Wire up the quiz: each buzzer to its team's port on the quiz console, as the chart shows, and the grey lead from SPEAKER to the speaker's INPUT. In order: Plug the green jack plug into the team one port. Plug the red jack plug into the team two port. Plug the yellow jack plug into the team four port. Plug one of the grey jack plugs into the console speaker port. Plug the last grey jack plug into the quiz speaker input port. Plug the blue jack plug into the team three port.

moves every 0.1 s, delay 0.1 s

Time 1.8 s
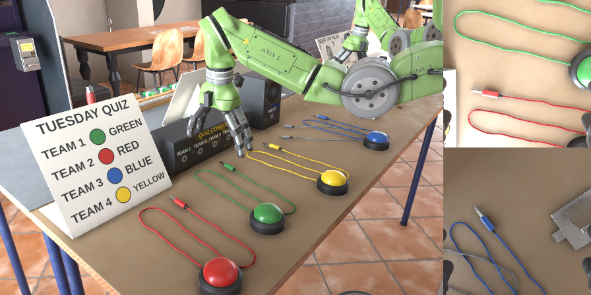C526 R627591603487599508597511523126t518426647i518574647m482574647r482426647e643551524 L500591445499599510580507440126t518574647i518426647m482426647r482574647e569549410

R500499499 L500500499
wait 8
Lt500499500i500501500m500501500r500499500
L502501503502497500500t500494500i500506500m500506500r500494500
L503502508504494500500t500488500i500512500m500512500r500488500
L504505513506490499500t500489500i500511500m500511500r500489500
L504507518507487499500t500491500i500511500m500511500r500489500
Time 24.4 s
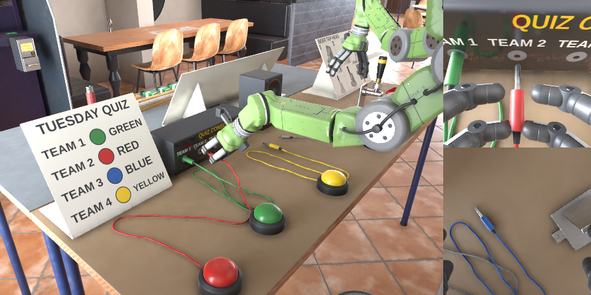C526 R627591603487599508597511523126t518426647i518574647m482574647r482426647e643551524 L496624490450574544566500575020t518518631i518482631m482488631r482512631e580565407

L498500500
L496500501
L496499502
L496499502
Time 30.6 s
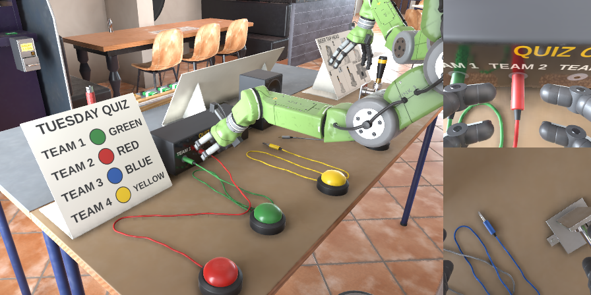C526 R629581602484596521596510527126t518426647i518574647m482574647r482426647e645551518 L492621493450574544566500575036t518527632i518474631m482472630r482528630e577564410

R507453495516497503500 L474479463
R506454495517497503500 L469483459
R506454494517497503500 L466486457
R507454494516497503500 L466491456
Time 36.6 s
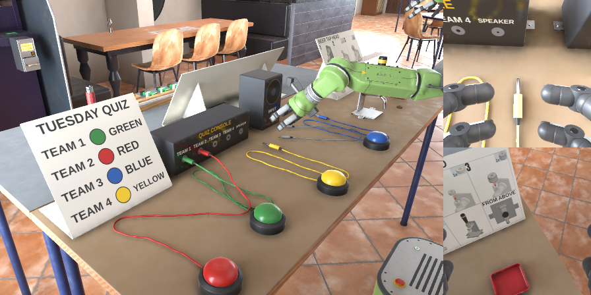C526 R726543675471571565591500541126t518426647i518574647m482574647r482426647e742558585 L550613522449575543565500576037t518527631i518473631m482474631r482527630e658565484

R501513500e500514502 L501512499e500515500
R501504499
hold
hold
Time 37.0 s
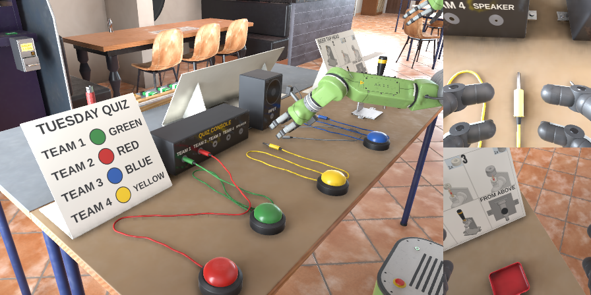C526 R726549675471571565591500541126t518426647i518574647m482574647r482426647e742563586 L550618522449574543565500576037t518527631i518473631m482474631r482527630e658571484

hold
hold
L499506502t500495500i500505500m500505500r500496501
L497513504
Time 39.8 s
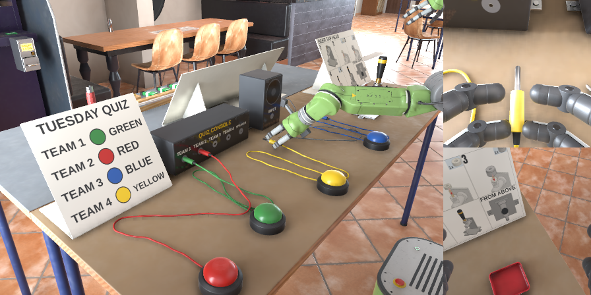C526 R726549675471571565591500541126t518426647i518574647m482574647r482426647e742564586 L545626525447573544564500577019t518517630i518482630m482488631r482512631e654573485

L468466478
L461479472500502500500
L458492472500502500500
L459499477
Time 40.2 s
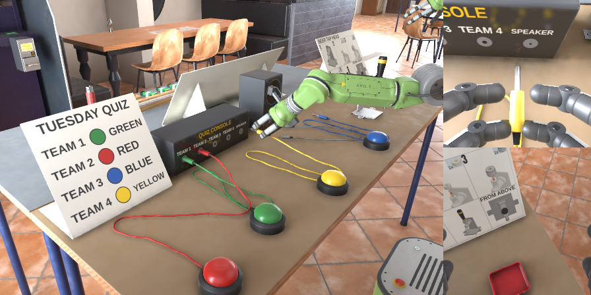C526 R726549675471571565591500541126t518426647i518574647m482574647r482426647e742564586 L530617515448572546566500575019t518517630i518482631m482488631r482512631e639567483

L470503490500500501500
L482504502
L493503505
hold
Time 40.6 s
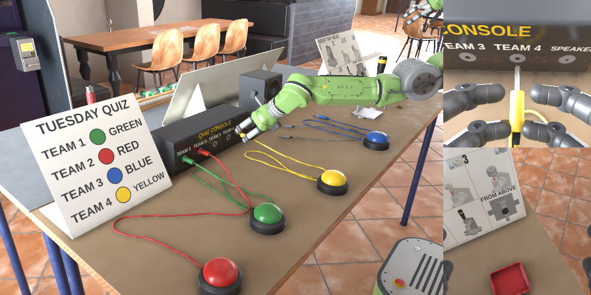C526 R725548675471571565591500541126t518426647i518574647m482574647r482426647e742564586 L521619513448572546566500575019t518517630i518482631m482488631r482512631e630565482

L501499500
hold
hold
hold
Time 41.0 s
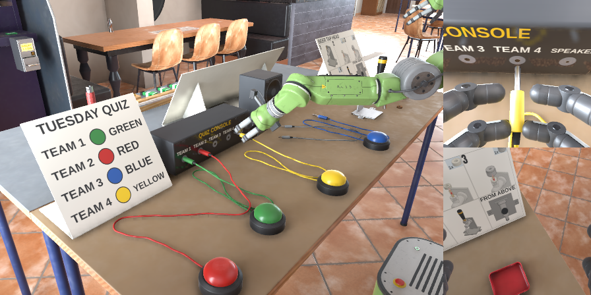C526 R726549675471571565591500541126t518426647i518574647m482574647r482426647e742564586 L520618514448572546566500575019t518517630i518482631m482488631r482512631e630564482

L499505502
L497510503
L495514504500501499500
L494512505
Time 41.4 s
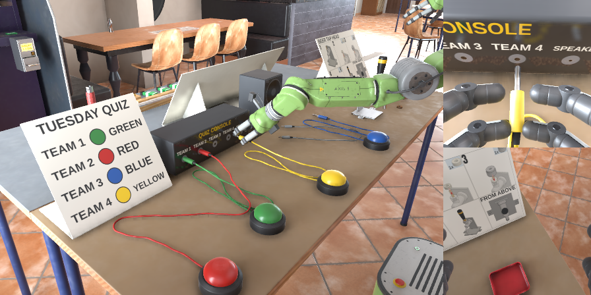C526 R726549675471571565591500541126t518426647i518574647m482574647r482426647e742564586 L519622515449572546567500575019t518517630i518482631m482488631r482512631e627564483

L494508505
L495502504
L496499504
L497499504
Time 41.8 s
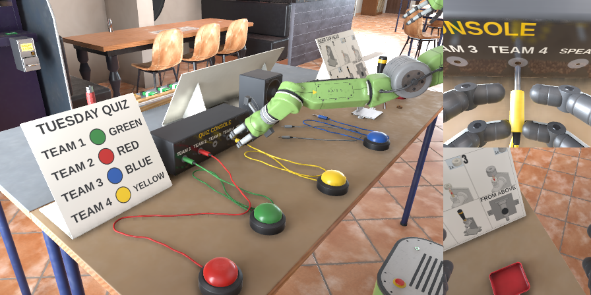C526 R725549675471571565591500541126t518426647i518574647m482574647r482426647e742564586 L516625517449572546567500574019t518517630i518482631m482488631r482512631e624563483

L495499505
L493498506
L492499508
L492498508
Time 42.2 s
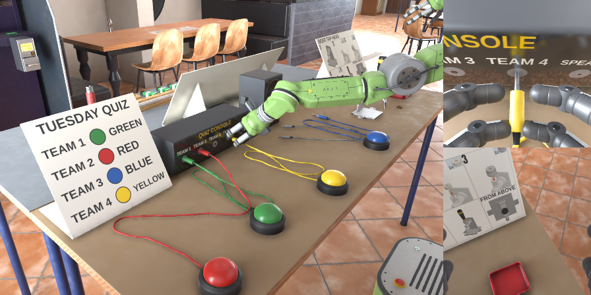C526 R726549675471570565591500541126t518426647i518574647m482574647r482426647e742564586 L514625519449573546567500574019t518517630i518482631m482488631r482512631e621561485

L494498506
hold
hold
hold
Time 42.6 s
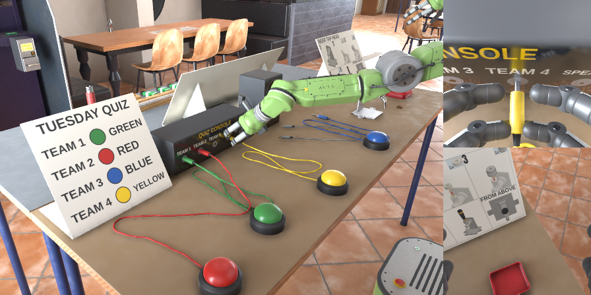C526 R726548675471570565591500541126t518426647i518574647m482574647r482426647e742564586 L512625520449573546567500574019t518517630i518482631m482488631r482513631e619560485

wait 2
Lm500506497r500494497
Lm500501500r500499500
L500499500t500501500i500499500m500499500r500501500
L502499499
L505499496i500501500
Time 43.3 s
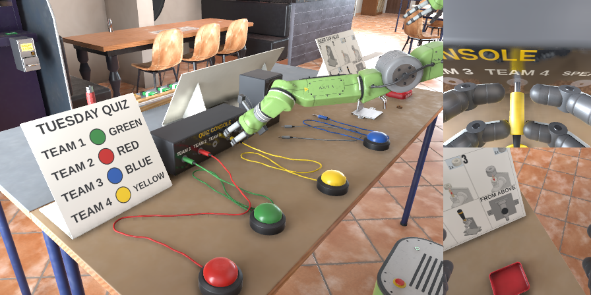C526 R726549675471571565591500541126t518426647i518574647m482574647r482426647e742564586 L512625521449573546567500574020t518518630i518482631m482487631r482514631e619560486

L508499494
L509499493t500499500
hold
Lm500496500r500503500
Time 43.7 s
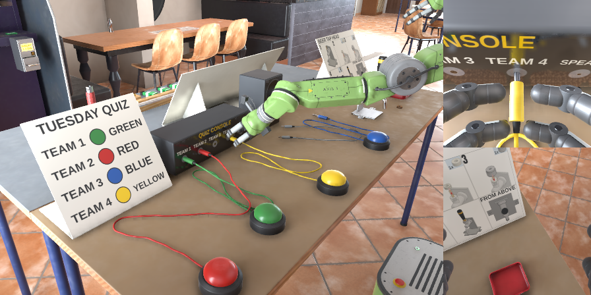C526 R726548675471570565591500541126t518426647i518574647m482574647r482426647e742564586 L515625519449573546567500574019t518518630i518483630m482487631r482514631e622562484

hold
Lm500497500
Lm500507502r500493502
Lm500510497r500490497
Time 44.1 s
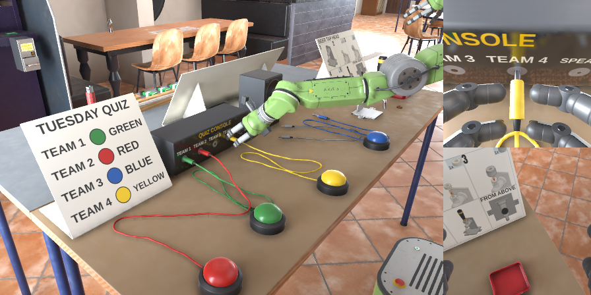C526 R725549675471571565591500541126t518426647i518574647m482574647r482426647e742564586 L515625519449573546567500574018t518517630i518483630m482483631r482516631e622562484

Lm500510496r500490496
Lm500511495r500489494
Lm500510495r500489494
Lm500511494
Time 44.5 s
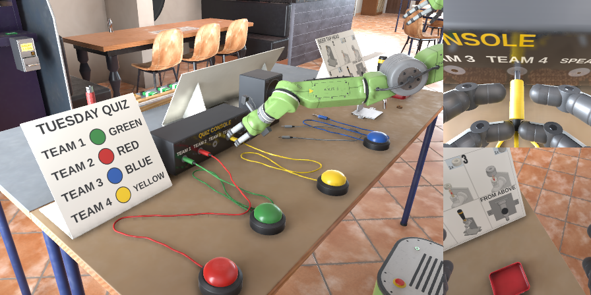C526 R726549675471571565591500541126t518426647i518574647m482574647r482426647e742564586 L515625518449573546567500574018t518517630i518483630m482491630r482509630e622562484

Lr500489493
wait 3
L498499502
L496500504
L494499505
L493498507
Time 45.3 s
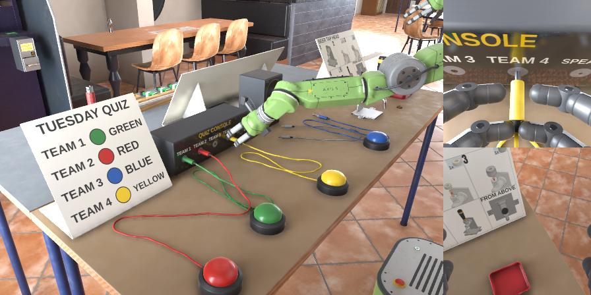C526 R726548675471570565591500541126t518426647i518574647m482574647r482426647e742564586 L514625519449573546567500575018t518517630i518483630m482491630r482510630e621561485

L492498508
L490497509500500501500
L489497510
L490498509
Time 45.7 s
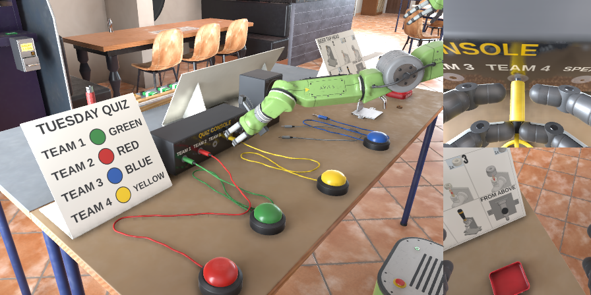C526 R726548675471570565591500541126t518426647i518574647m482574647r482426647e742564586 L512625520449573546567500575018t518517630i518483630m482491629r482510629e619560485

hold
hold
L498497502
L502497499
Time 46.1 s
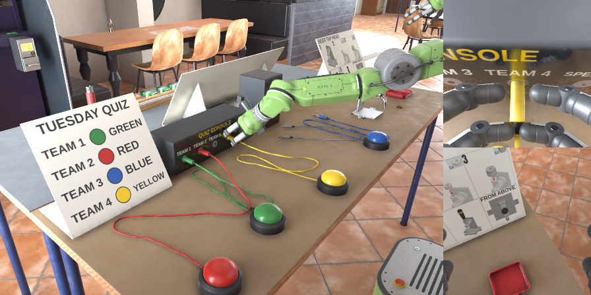C526 R726548675471570565591500541126t518426647i518574647m482574647r482426647e742564586 L512625521449573546567500575018t518517630i518483630m482491629r482510629e618559486

L504498497
L506498496
hold
hold
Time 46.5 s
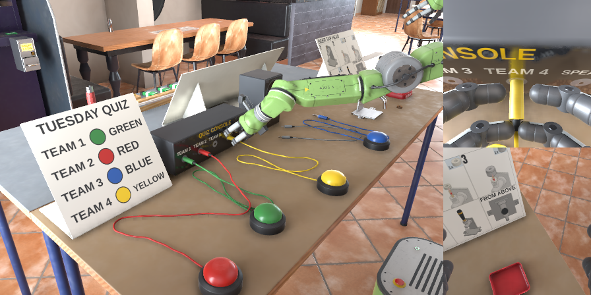C526 R725549676471571565591500540126t518426647i518574647m482574647r482426647e742564586 L513625521449573546567500574018t518517630i518483630m482491631r482509630e620561485

hold
hold
L503500498t500499500m500494500r500507500
L504498497t500505500i500495500m500484500r500516500
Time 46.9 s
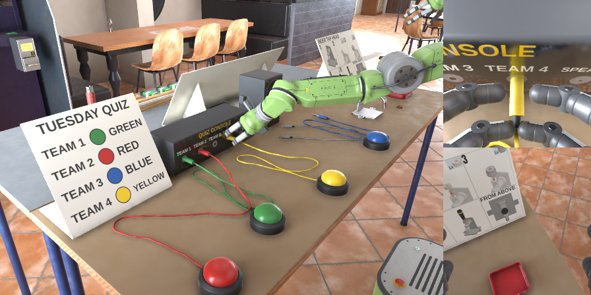C526 R726549675471571565591500541126t518426647i518574647m482574647r482426647e742564586 L513625520449573546567500574018t518517630i518483630m482491630r482509630e620561485

L506492496t500510501i500491500m500477499r500523500
L508485498500499500500m500485500r500515501
L517482505500495501500t500505501m500495500r500505500
L529483514501491501500t500501500
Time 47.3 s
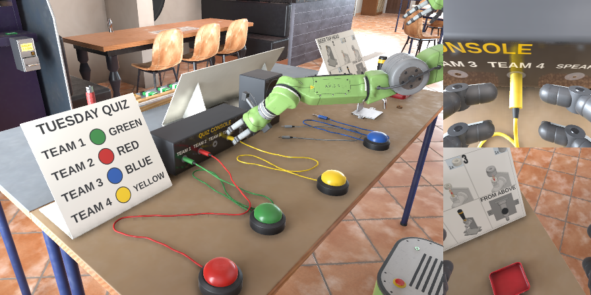C526 R725548675471571565591500541126t518426647i518574647m482574647r482426647e742564586 L516621519448573545566500575035t518526631i518475631m482472630r482528630e623562485

L540487522501487502500t500500499i500499500r500498500
L544491527501485502500
L545495530501484502500
L544498530501483503500
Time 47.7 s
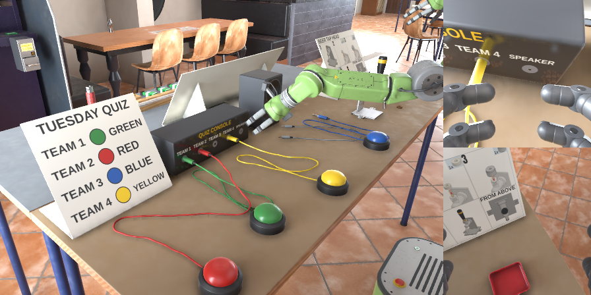C526 R726549675471571565591500541126t518426647i518574647m482574647r482426647e742564586 L534616529438571533548501588037t518527630i518474631m482473630r482526630e647568488

L544502529501484503500
L544505529502484503500e535509501
L542507527502485503500e527508501
L537508523501486502500e519507501
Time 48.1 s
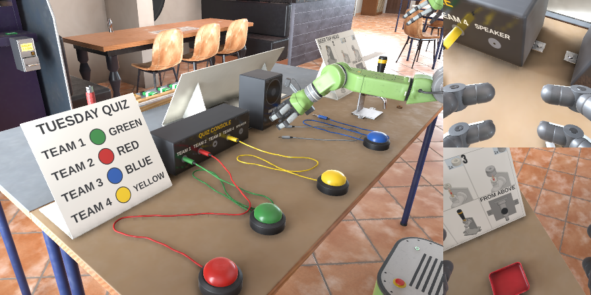C526 R726549675471571565591500541126t518426647i518574647m482574647r482426647e742564586 L551618541429567519526501596037t518527630i518474631m482473630r482526630e662571489

L528506517501489502500
L519505512501493501500
L510502506
L504501501500499500500
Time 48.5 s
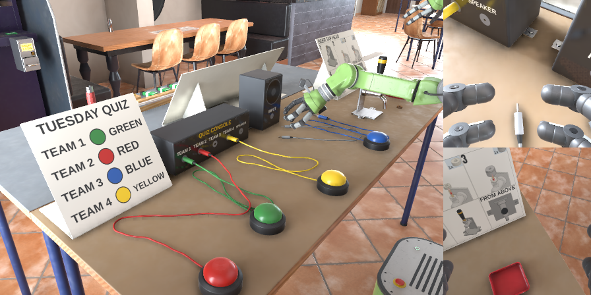C526 R726549676471571565591500541126t518426647i518574647m482574647r482426647e742564586 L560619546426566512516500599037t518527630i518474631m482473630r482526630e666573489

hold
hold
L499505500t500497500i500503500m500502500r500498500
L499512500t500495500i500505500m500505500r500495500
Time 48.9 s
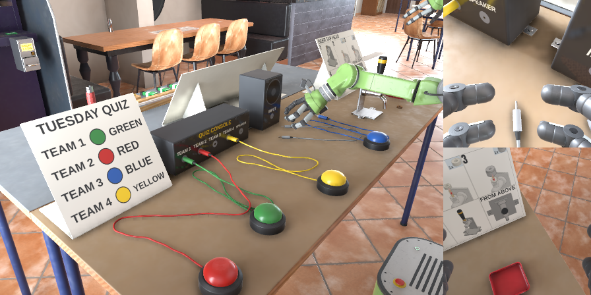C526 R726549675471571565591500541126t518426647i518574647m482574647r482426647e742564586 L560620546426566511515500599037t518527630i518474631m482473630r482526630e666573489

L499519500501501500500i500505500
L499522500t500497500i500505500m500505500r500495500
L499521500t500498500i500504500m500504500r500496500
L499518500500501500500t500498500i500503500m500504500
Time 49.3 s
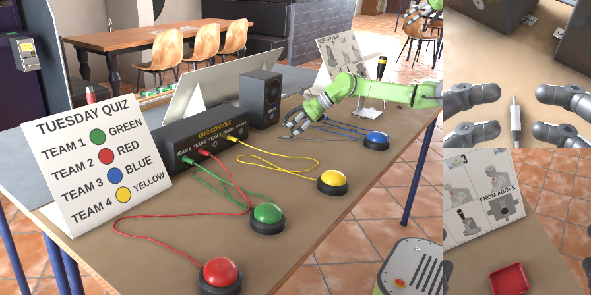C526 R726549675471571565591500541126t518426647i518574647m482574647r482426647e742564586 L559629547426566512516500599025t518521631i518480631m482479630r482520630e665575490

L500514500t500497500r500498500
L501510499t500500499i500502499r500498499
L501505499t500496498i500508497m500507497r500492497
Lt500500499i500501500m500501500r500499500
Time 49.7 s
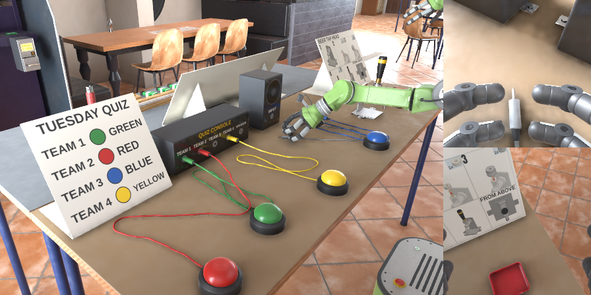C526 R726549675471571565591500541126t518426647i518574647m482574647r482426647e742564586 L559633547426566513517500599021t518520630i518482630m482482630r482518630e664576491

Lt500496499i500505498m500505498r500496499
L500499499t500500502i500496502m500497502r500504502
Lm500507502r500493502
Lm500508501r500492501
Lm500510498r500491498
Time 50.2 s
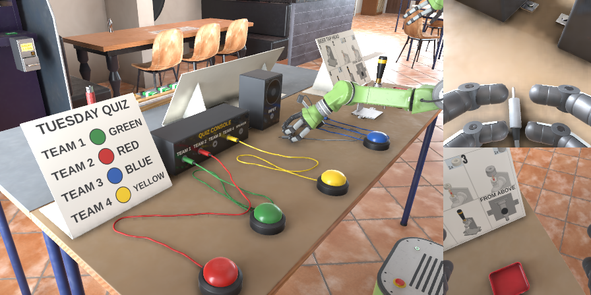C526 R726549675471571565591500541126t518426647i518574647m482574647r482426647e742564586 L559634547426566513517500599018t518517631i518483630m482487631r482513631e664576491

Lm500511495r500489495
Lm500512493r500488493
hold
hold
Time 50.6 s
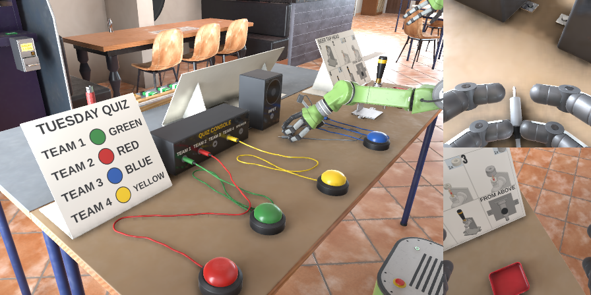C526 R726549675471571565591500541126t518426647i518574647m482574647r482426647e742564586 L559633547426566513517500599019t518518631i518482631m482489631r482511631e664576491

hold
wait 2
L500490499
L500481499
L500473499
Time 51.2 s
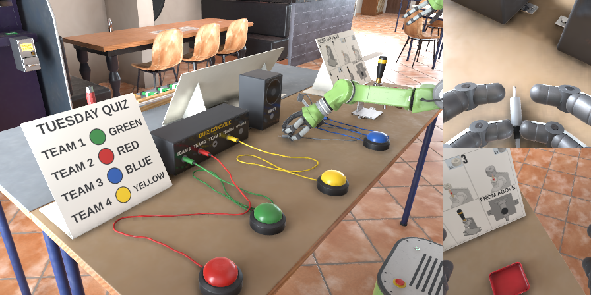C526 R726549675471571565591500541126t518426647i518574647m482574647r482426647e742564586 L559631547426566513517500599019t518518631i518482631m482489631r482511631e664576490

L499471497500501500500
L491471492500506500500
L482476485500511499500
L475482480500516500500
